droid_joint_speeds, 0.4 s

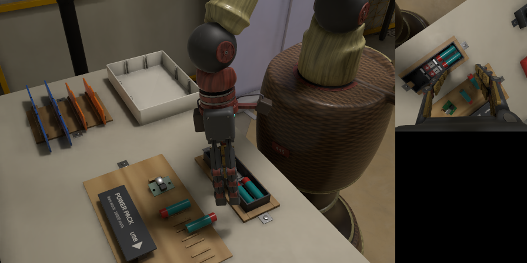R joints -4 6 33 100 20 39 36, 540 100 72, 4 22 -97, 73 66 18, 78. Torso joints 129. Camera 951 455 650, -53 -56 -64, -73 69 -1

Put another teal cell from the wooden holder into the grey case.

[0.11, 0.27, -0.15, -0.20, 0.12, 0.10, 1.40, 0.41, 0.000]
